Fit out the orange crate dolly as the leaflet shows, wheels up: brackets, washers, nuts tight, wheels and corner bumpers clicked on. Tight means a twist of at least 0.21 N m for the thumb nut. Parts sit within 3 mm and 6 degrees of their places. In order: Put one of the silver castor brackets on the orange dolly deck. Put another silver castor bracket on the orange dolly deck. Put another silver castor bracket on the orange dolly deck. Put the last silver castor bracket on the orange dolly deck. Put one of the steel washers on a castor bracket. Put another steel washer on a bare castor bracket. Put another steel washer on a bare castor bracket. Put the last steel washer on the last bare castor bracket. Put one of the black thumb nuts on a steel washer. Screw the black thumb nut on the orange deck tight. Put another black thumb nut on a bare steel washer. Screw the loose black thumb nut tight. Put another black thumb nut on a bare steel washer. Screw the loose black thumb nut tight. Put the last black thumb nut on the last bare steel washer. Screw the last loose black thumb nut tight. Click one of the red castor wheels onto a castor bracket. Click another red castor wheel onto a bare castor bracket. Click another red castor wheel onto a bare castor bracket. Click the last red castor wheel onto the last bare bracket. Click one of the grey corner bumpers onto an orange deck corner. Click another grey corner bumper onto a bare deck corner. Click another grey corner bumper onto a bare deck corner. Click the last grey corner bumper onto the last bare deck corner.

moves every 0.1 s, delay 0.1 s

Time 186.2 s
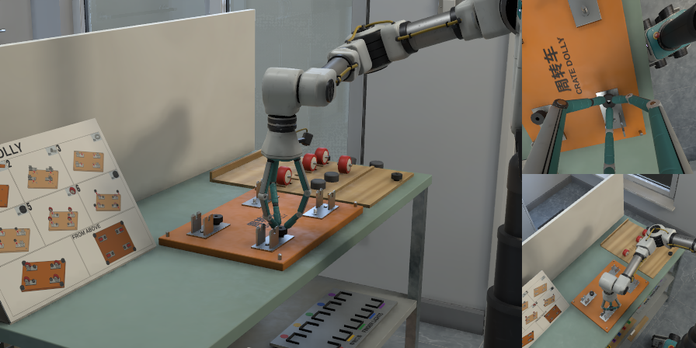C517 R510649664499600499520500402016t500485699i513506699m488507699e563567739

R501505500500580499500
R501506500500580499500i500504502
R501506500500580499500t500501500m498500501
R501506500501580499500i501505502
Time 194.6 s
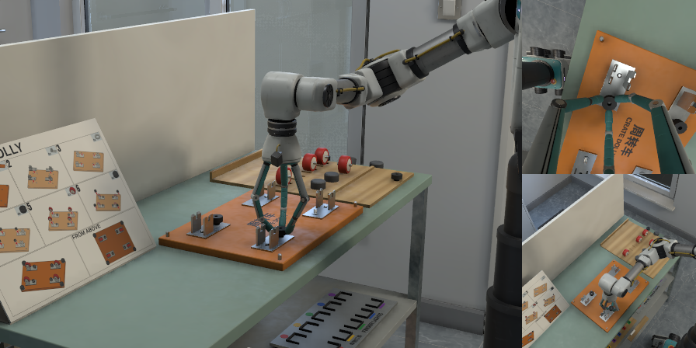C517 R511651664500600500421500561026t500481700i517510700m484509699e570585734

Ri483490493m516491494
Rt500513496m515492494
hold
R500500499
R500502499
hold
Rt500513496i482489493m516492494
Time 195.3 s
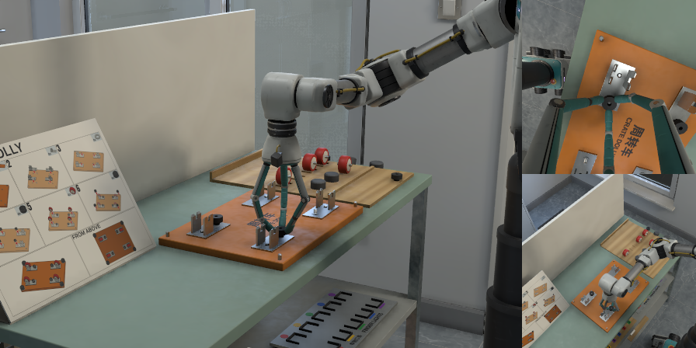C517 R511652664500600500421500561023t500482698i516509698m485508698e570585734

Rt500516495i479488492m519490493
Rt500518494i477486490m522489491
Rt500519493i475486489m523488490
hold
R500501499500502500500
R500501499500509500500
R500501499500518500500
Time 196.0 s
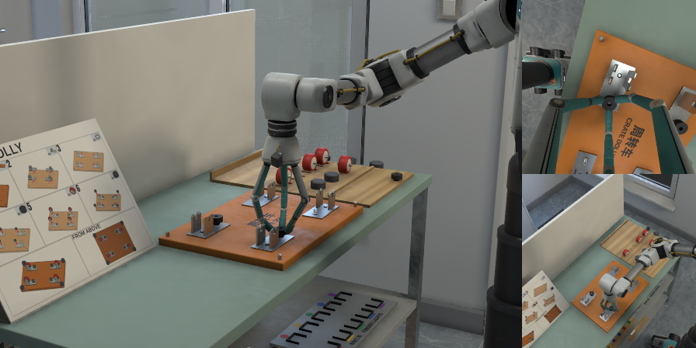C517 R511652664500600500421500561022t500483698i516509698m485508698e570585734

R500501499500525500500
R500501499500529500500
R500501499500530500500t500518494i473488489m520486491
R500501499500531500500i473490489m520484491
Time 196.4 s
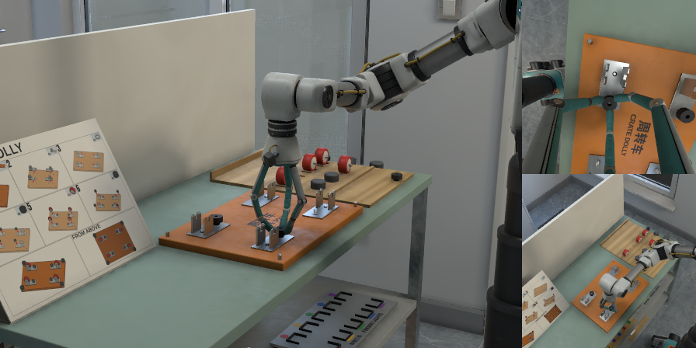C517 R511652664500600500436500577023t500482698i517507698m487511698e571588733

R500501499500531500500t500518494i472492489m518482491e504509495
R501501499501531500500i471494490m517480491
R501501499501531500500i471497490m516478491
R501501499500530500500i470499490m516477491
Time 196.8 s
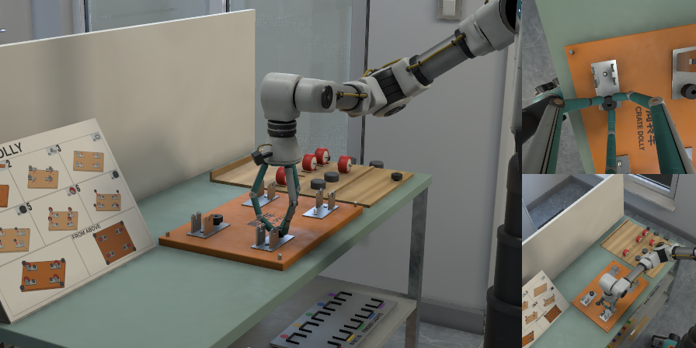C517 R511652664500600500464500593022t500483698i518503697m488513697e572591731

R501501500500525500500m515476491
R501501500500519500500i469501490m515474490
R501501500500514500500m514473490
R501501500500512500500t501518494i468503490m513472490
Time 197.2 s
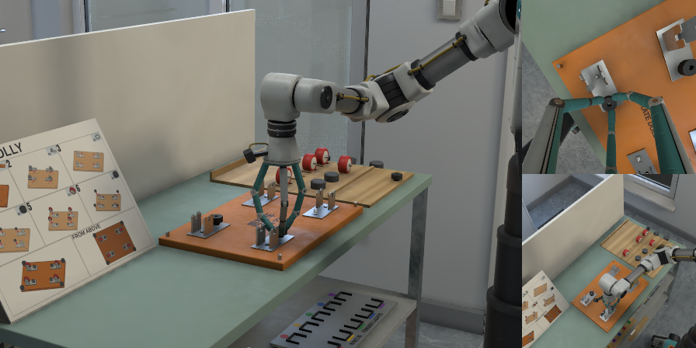C517 R510652664500600500491500600022t500483697i518503697m489513697e574594729

R501501500500511500500
R501501500501511500500t501518494i467505490m513471490
R501499499500498500500
Rt501518494i467506490m513469490
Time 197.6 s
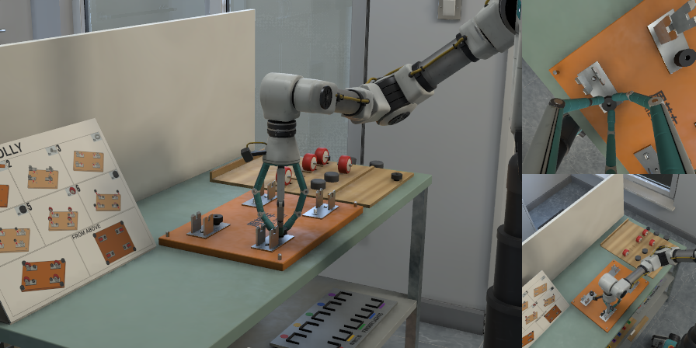C517 R510652664500600500502500600022t500483698i517503697m488513697e574595728

hold
hold
hold
R502499499500495500500t501512496i480499494m513484493
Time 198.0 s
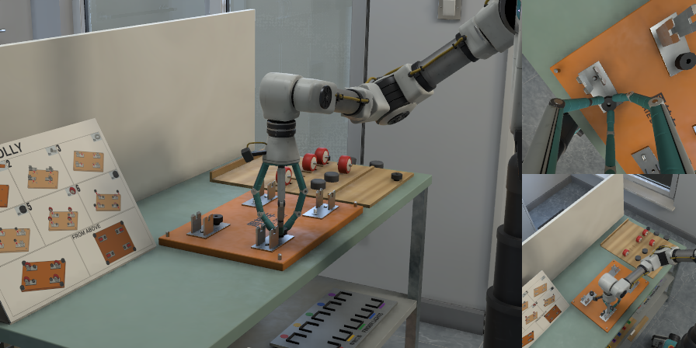C517 R510652664500600499497501600022t500483698i516504697m487512698e574595729

R502499499500489500500t500503499i495501499m502495499
R501499499500489500500t500499500i500501500m499500500
R501498499t500499500i501501500m498500500
R501487499t500498500i501501500m498500500
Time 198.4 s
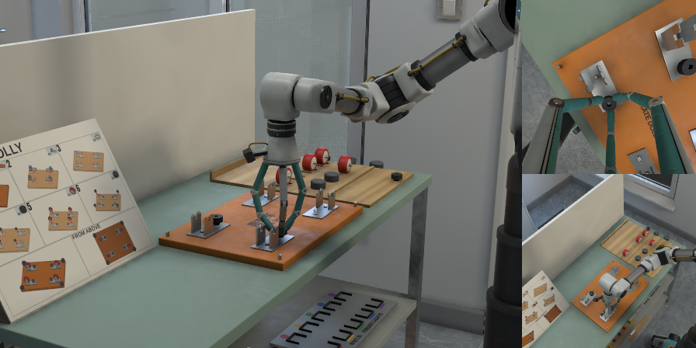C517 R510652664500600500488500599025t500481698i518504698m486513698e574594729

R503475502t500500499i499500500m500499500
R510466513t500496500i503503500m496502500e498482522
R520466527t500495501i504506501m494502501e505476539
R530474543t500495502i504507501m494501501e520479552
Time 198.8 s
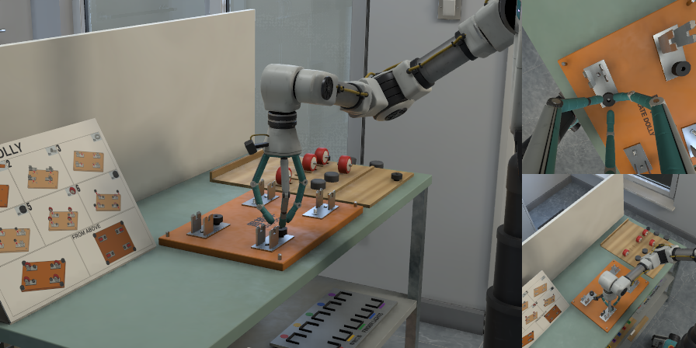C517 R511646665500600499486501599028t500479697i519505698m484513698e573592731

R539485554t500497501i502505501m496500501e535487556
R543493560t500498501m497500501e546492557
R546497563e552492556
R546499564501501500500t500499500i501501500m499500500e557490555
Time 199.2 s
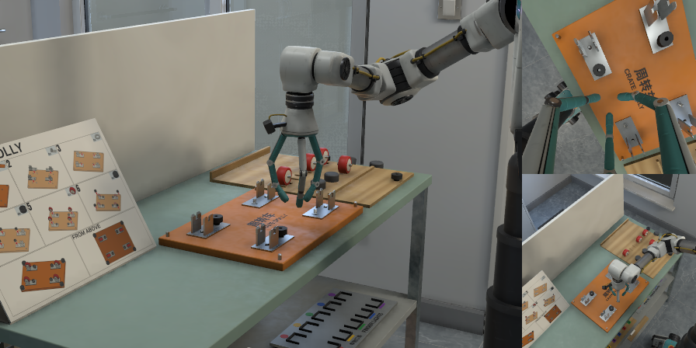C517 R521640681499600499486501599040t500474699i523512699m478514699e582586749

R546499564e560485552
R546499564
R545498563
R545499563500501499500
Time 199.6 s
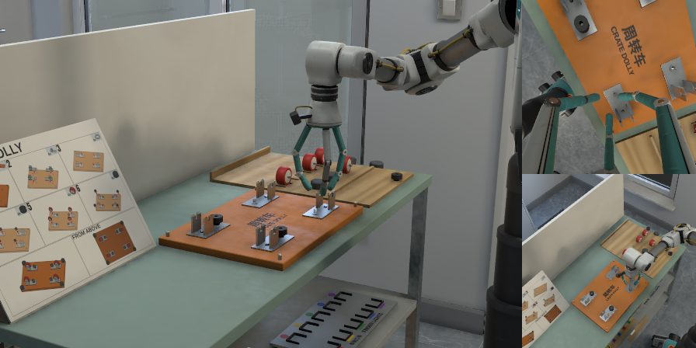C517 R535640703499600500487500599042t500473699i524513699m477514699e600583766

R546499563
R546499564
R546498564
R546498564
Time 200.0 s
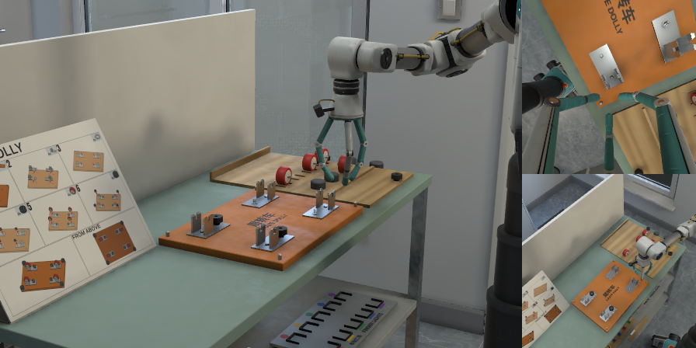C517 R549640724499600499488501599042t500473699i524513699m477514699e622573780

R545498564
R545498564501501500500
R545498564
R545498564
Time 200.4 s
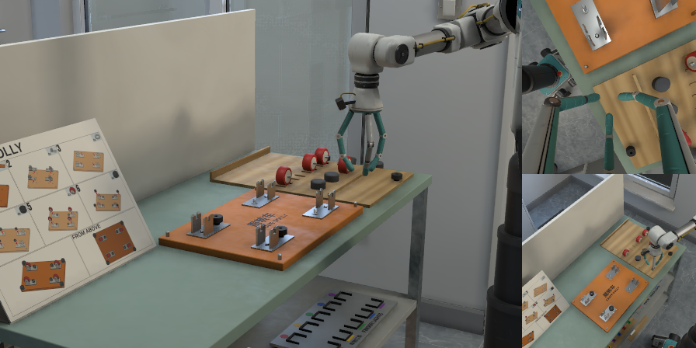C517 R563640745500600499488501599042t500473699i524513699m477514699e644555787

R545498564
R545498564
R545499563
R541506556
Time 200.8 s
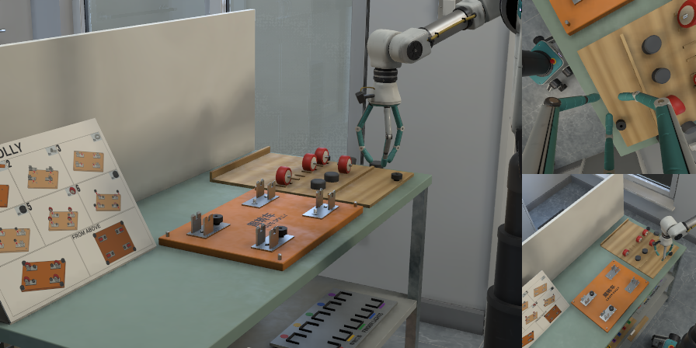C517 R577640766500600500489500599042t500473699i524513699m477514699e660533788

R534515547501501500500
R523523531
R513526517
R506519506
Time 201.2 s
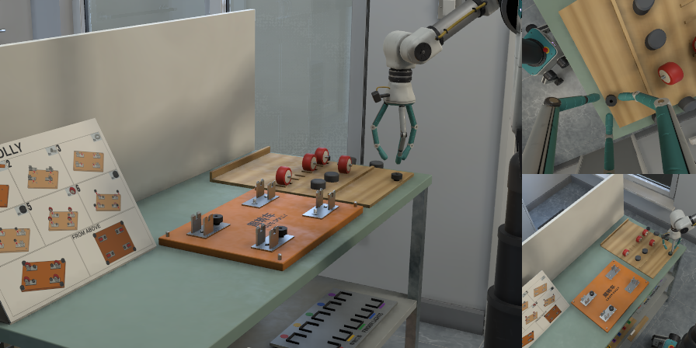C517 R588644783499600500489500599042t500473699i524513699m477514699e666521785

hold
R501503499
hold
hold
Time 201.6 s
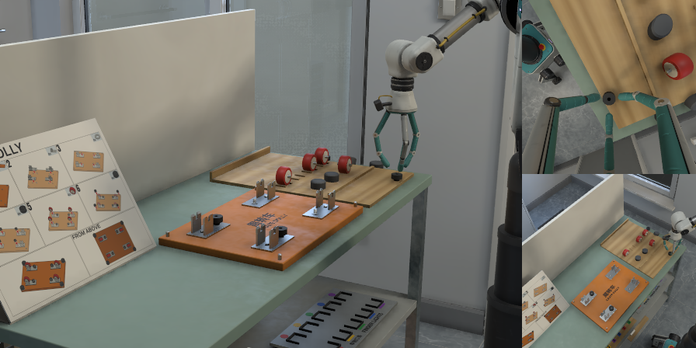C517 R589649785500600500490500599042t500473699i524513699m477514699e665523786

hold
hold
R500505499500499499500
R499511499
R499515499
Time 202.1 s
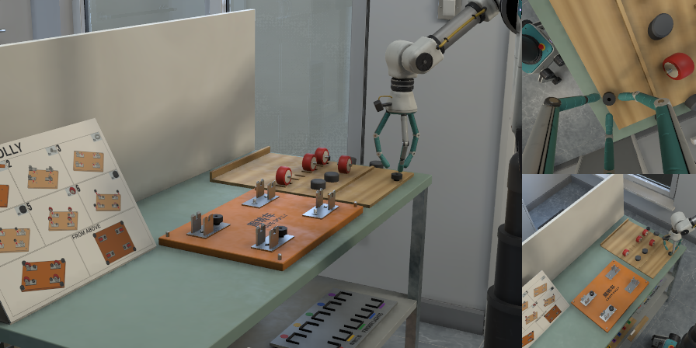C517 R589650785500600500489500599042t500473699i524513699m477514699e665523786

R500515499
R501510498
Rt500502500i498499500m502498500
Rt500508500i493497500m507495500
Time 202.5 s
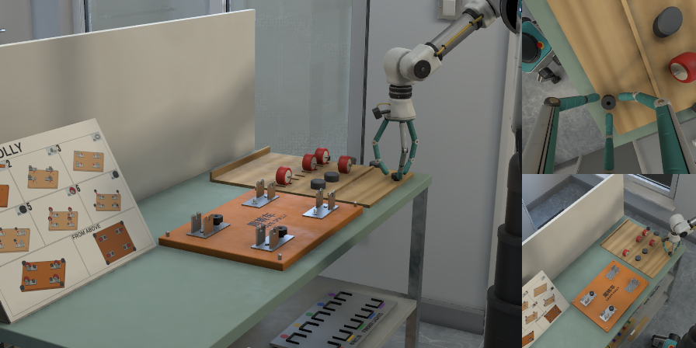C517 R589655785501600500489500599042t500473699i524513699m477514699e663527787

Rt500511500i490495500m510494500
Rt500510500i491495500m509495500
Rt500503499i496497499m505497498
Rt500506497i491494496m510494495
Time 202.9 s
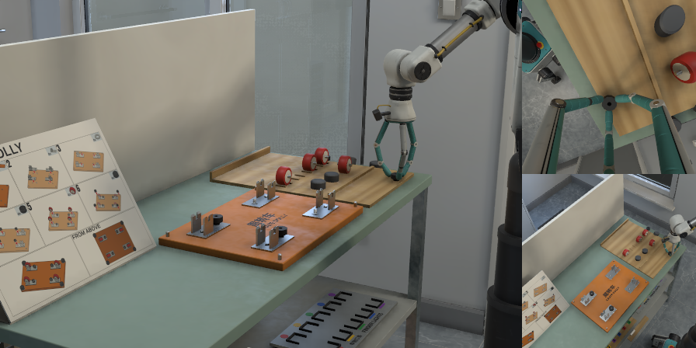C517 R589655785501600500489500599025t500482700i517510700m484510700e663527787

Rt500509496i487492494m513492494
Ri487493495
R500497498500499500500
R496489495500493500500m512493496
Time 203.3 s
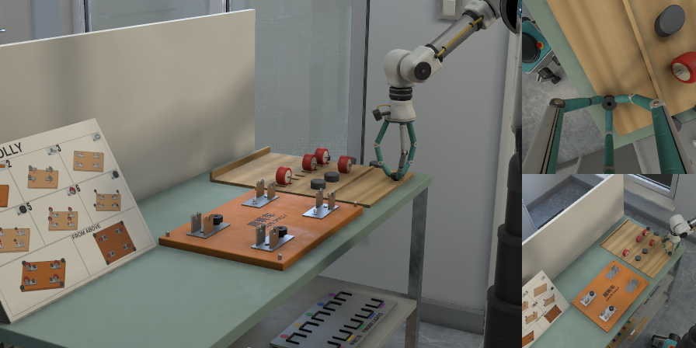C517 R589655785501600500489500599024t500482698i517509699m485509699e663527787

R490481492500483500500
R481480485500467500500
R473483477500453500500
R467488472500443500500
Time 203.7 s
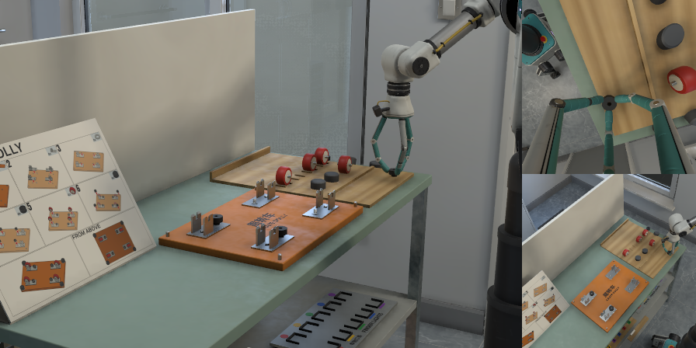C517 R586651783500600500473500596024t500482698i517509699m485509699e663527787

R463490471500438500500
R462491470500435500500
R462491470500434500500
R463491469500434500500
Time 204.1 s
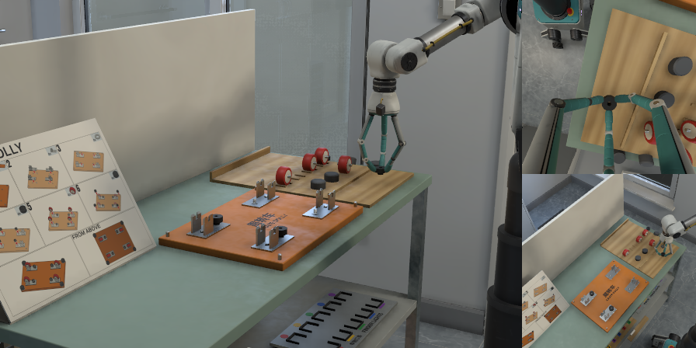C517 R575648774500600500420500560024t500482698i517509699m485509699e658537788

R464490469500434500500
R466491468500434500500e472533499
R469491466500434500500e471529498
R472491464500434500500
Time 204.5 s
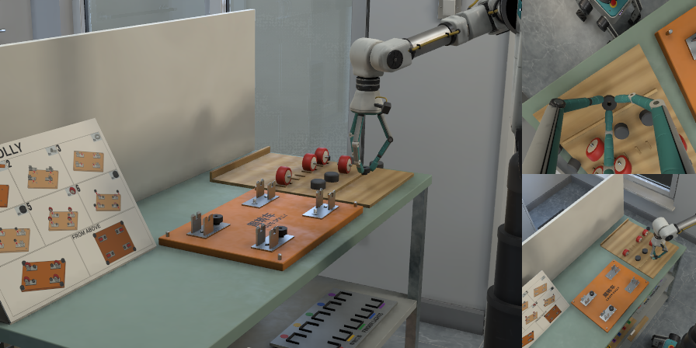C517 R564646764500600500400500492024t500482698i517509699m485509699e649550788

R475491463500434500500
R477491462500434500500
R478491461500434500500
R479491460500434500500
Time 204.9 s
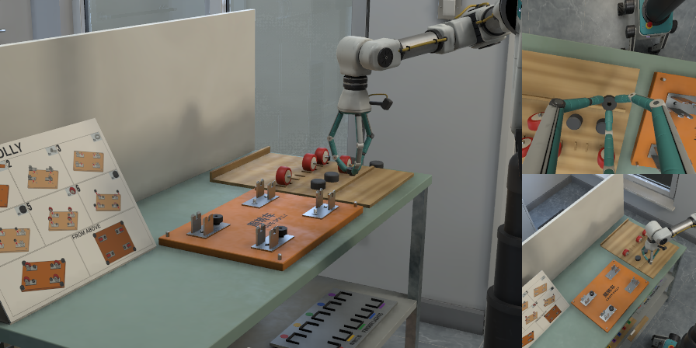C517 R555643753500600500431500428024t500482698i517509699m485509699e639558787

R480491460500434500500
R480491460500434500500
R480491460500434501500
R480491460500434501500
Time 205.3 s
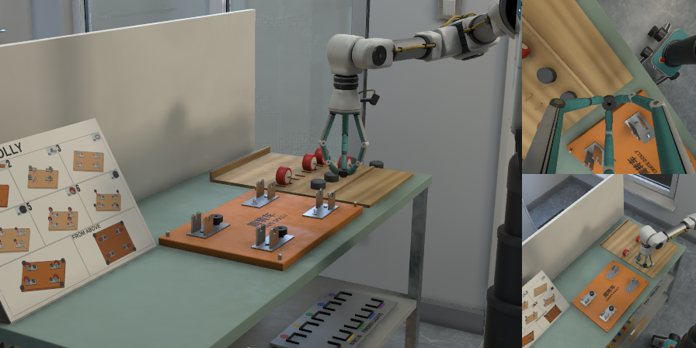C517 R549641740500600500497500400024t500482698i517509699m485509699e629565784

R481491460500434501500e466507490
R480491460500434500500
R480492460500434500500
R481494459500434500500
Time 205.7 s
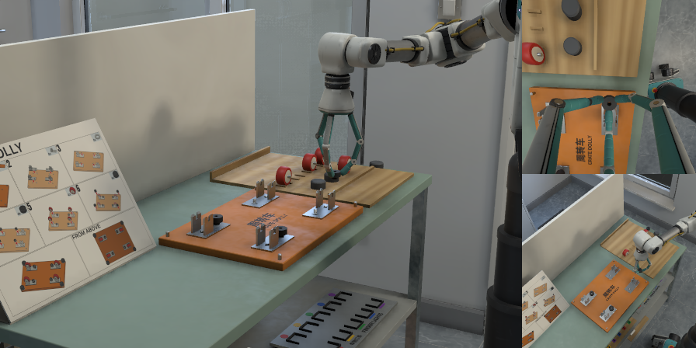C517 R542638728500600499564500423024t500482698i517509699m485509699e617569780

R481495459500434501500
R482497459500434501500
R482499460500435501500
R483507462500439500500
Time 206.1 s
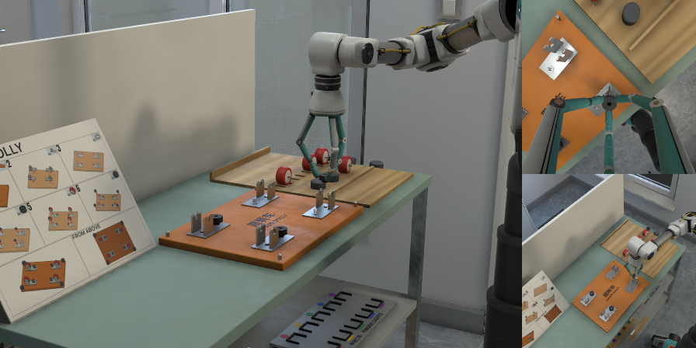C517 R536637715500600499599500486024t500482698i517509699m485509699e605571775

R485515466500446500500
R491523476500462500500
R495526486500478501500
R499520494
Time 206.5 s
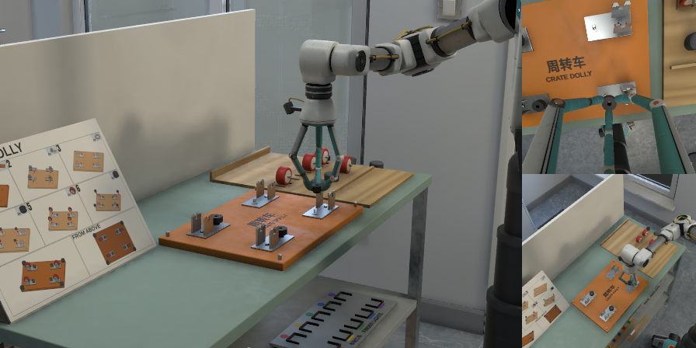C517 R531641704501600500589500545024t500482698i517509699m485509699e595573769

hold
hold
hold
hold
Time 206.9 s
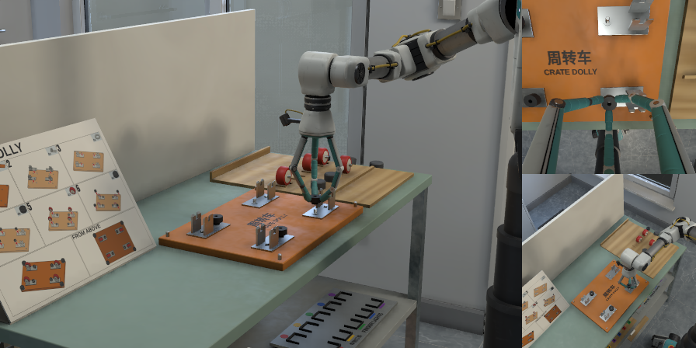C517 R531646703500600499585500552024t500482698i517509699m485509699e595575768

hold
Ri487493495m511492496
hold
hold
R501504498
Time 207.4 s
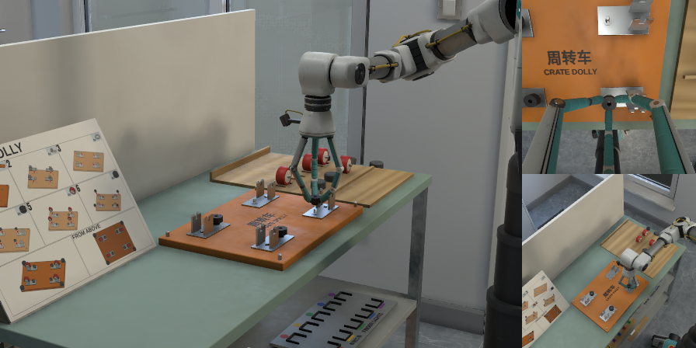C517 R531646703500600499585500552024t500482698i516510699m484508699e596575768

R502509497501500500500
R502513497m512494496
R501512497501503500500
R501508498500523500500
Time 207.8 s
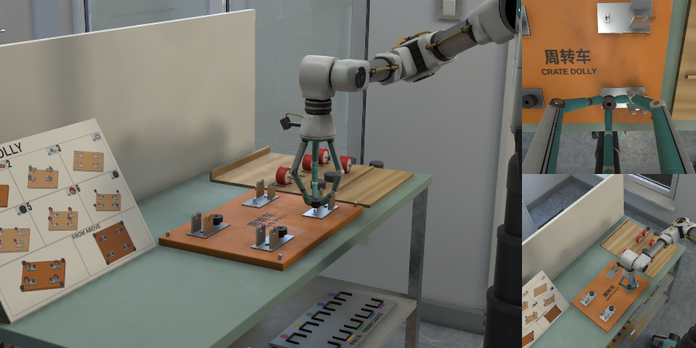C517 R531649703500600500585500552024t500482698i516510699m484508699e596576767

R500504499500546500500
R501501499500564500500
R501501499500572500500
R501501499500576500500
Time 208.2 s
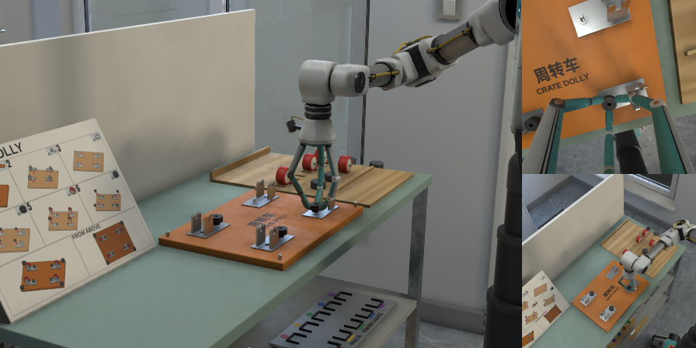C517 R531651702500600500599500517024t500482698i517509698m485509699e597580766

R501501499500577500500
R502501499500577499500
R502501499500577499500
R502501499500577499500
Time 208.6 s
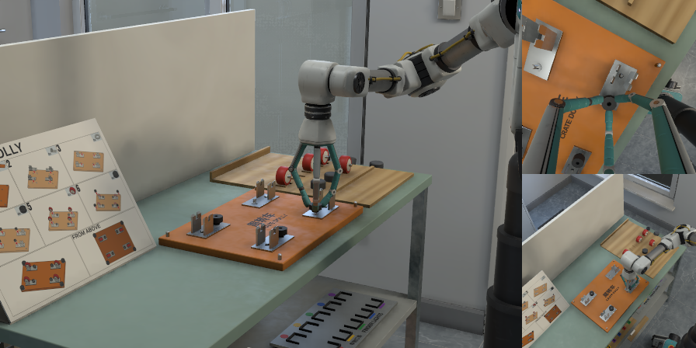C517 R531651702500600499579500439024t500482698i517509698m485509699e599585763

R502501499500578500500
R502501498500578500500e508517491
R503501498500578500500e506511494
R503501498500577499500e503503499
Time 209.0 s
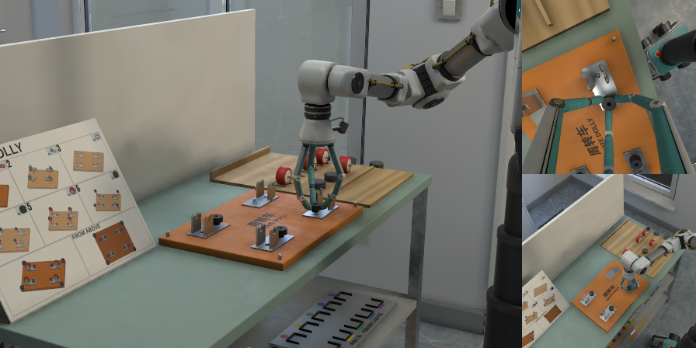C517 R531651703499600499506499400024t500482698i516509698m484508699e601592760

R502501498500577499500e503504498
R502501498500577499500e502501500
R502501498500577500500e503504499
R502501497500577500500e502500502
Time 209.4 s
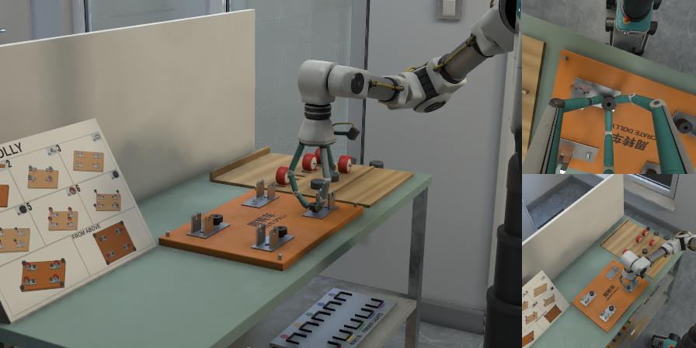C517 R531651703500600500429499429024t500482698i516509698m484508699e602593759

R502501497500577500500e502501501
R502501497500577500500e502499502
R502501497499577500500e501499501
R502501497499577500500e502501500
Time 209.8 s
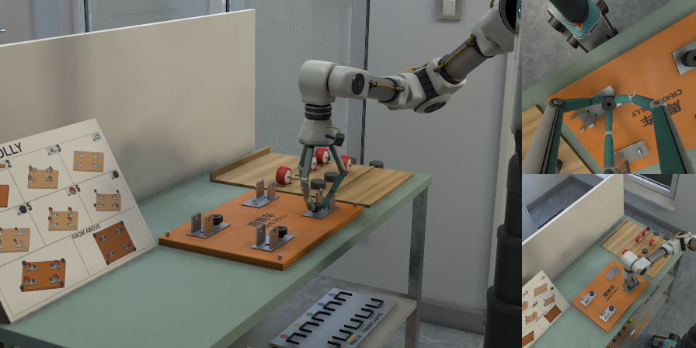C517 R531651703499600500400499506024t500482698i516509698m484509699e601594759

R502501497499578500500e501498502
R501501497500578500500e502501500
R501501497500578500500e501498502
R501501497500577500500
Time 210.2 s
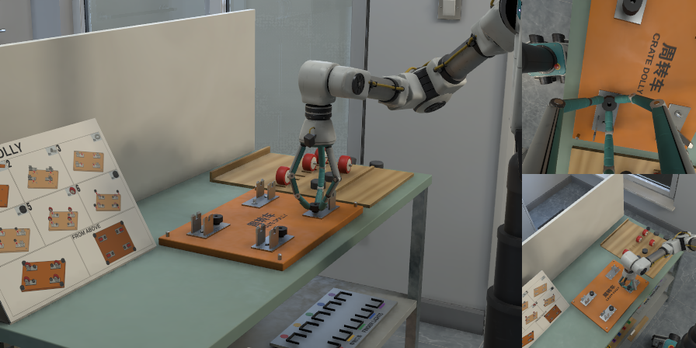C517 R531651703500600500438500579024t500482698i516510698m484509699e601593759

R501501498500573500500e505511493
R501501498500554500500
hold
hold
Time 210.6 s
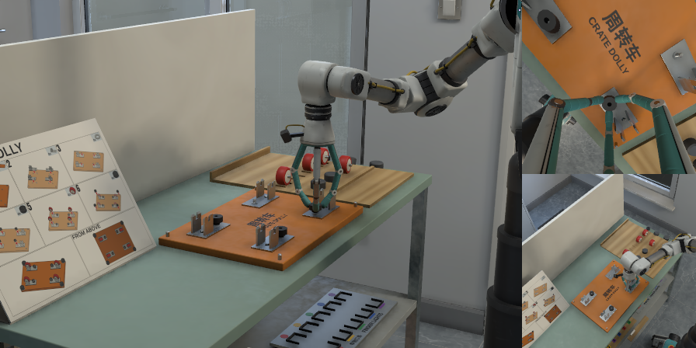C517 R531651703500600500512500599024t500483698i516510698m484509699e602596757

hold
hold
hold
R501500498t500506499i491494497m509494497
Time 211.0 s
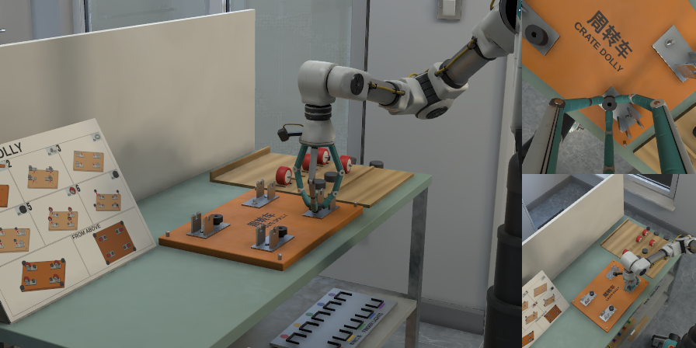C517 R531651703500600501523499597024t500483698i516510698m484509699e602597756

R501498498t500502499i497498499m503498499
R500491499t500499500i501500500m499500500
R500484500500496500500t500499500i501501500m499501500
R500484500500476500500t500499500m499501500
R500489499500453500500t500501500i496498499m505497499e492471521
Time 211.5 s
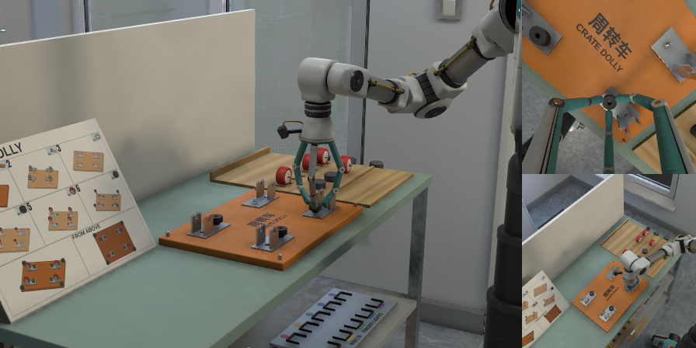C517 R531649703500600500521500598027t500481698i518511698m483510699e602596756

R501495499500435500500t500513496i482489494m519488493e491464525
R500497500500427500500t500499501i501500501m500500501e493465523
R501499500500424500500t500499503i502501503m497502503
R501499499500423500500t500501501i498499501m502499501
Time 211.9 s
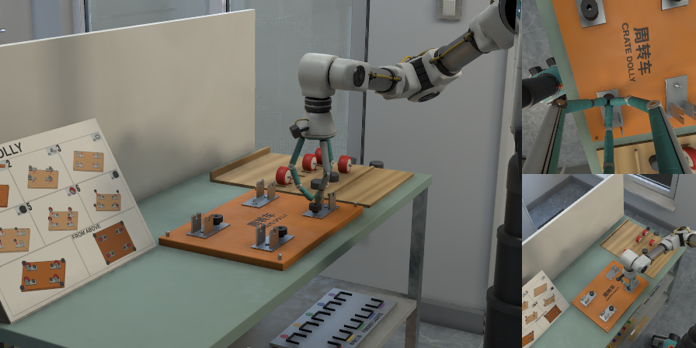C517 R531647703500600501454499589013t500485698i512507697m490506697e599587762

R501499498500422500500t500518493i476486490m524486489
R501499499500422499500t500501500i500500501m499500500
R501499499500421499500t500494503m491506503
R501499499500421499500e496479510
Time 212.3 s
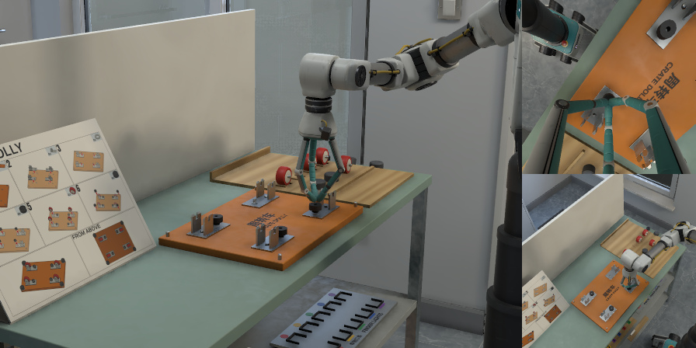C517 R531647703500600500401500513009t500488699i510505699m491505698e597580766

R501498499500422500500
R501498499500422500500i501501500m499501501
R501499499500422500500
R501499499500421500500
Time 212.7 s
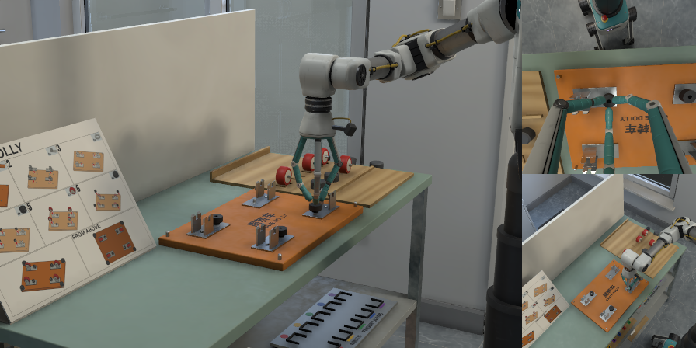C517 R531647703500600500419500442016t500486699i512507699m487507699e595575768

R500499499500421500500
R500499499500422500500
R500499499500422500500e495482505
R501499499500422500500
